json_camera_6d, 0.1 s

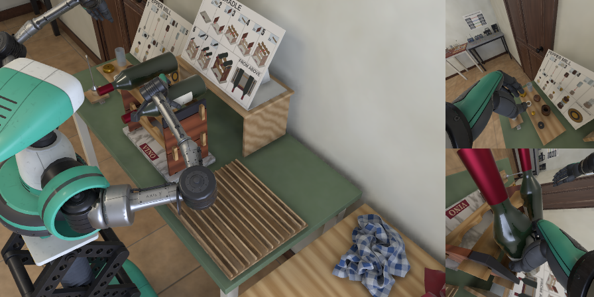R -174 -162 1496, 49 27 83, -61 -57 55, 74, tips 13 6 125, 20 96 127, 4 94 126, -13 93 122, -27 91 108. L -429 -498 1691, 31 46 83, 48 68 -55, 20, tips 15 -29 124, 21 -65 126, 4 -64 125, -13 -65 122, -27 -67 110. Base. Camera 2087, 0 -70 -71
{"right": {"position": [-0.174, -0.162, 1.496], "rotation": [-0.621, 0.775, 0.116, -0.610, -0.571, 0.550], "gripper": 0.074, "thumb": [0.013, 0.006, 0.125], "index": [0.020, 0.096, 0.127], "middle": [0.004, 0.094, 0.126], "ring": [-0.013, 0.093, 0.122], "little": [-0.027, 0.091, 0.108]}, "left": {"position": [-0.429, -0.498, 1.691], "rotation": [0.816, -0.577, 0.008, 0.484, 0.677, -0.555], "gripper": 0.020, "thumb": [0.015, -0.029, 0.124], "index": [0.021, -0.065, 0.126], "middle": [0.004, -0.064, 0.125], "ring": [-0.013, -0.065, 0.122], "little": [-0.027, -0.067, 0.110]}, "base": [0.000, 0.000, 0.000]}

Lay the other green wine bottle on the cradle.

{"right": {"position": [-0.175, -0.165, 1.491], "rotation": [-0.621, 0.776, 0.109, -0.610, -0.566, 0.555], "gripper": 0.086, "thumb": [0.014, -0.005, 0.124], "index": [0.021, 0.102, 0.126], "middle": [0.004, 0.102, 0.126], "ring": [-0.013, 0.101, 0.122], "little": [-0.027, 0.098, 0.105]}, "left": {"position": [-0.429, -0.498, 1.691], "rotation": [0.817, -0.577, 0.008, 0.484, 0.677, -0.554], "gripper": 0.020, "thumb": [0.015, -0.029, 0.124], "index": [0.021, -0.065, 0.126], "middle": [0.004, -0.064, 0.125], "ring": [-0.013, -0.064, 0.122], "little": [-0.027, -0.066, 0.110]}, "base": [0.000, 0.000, 0.000]}
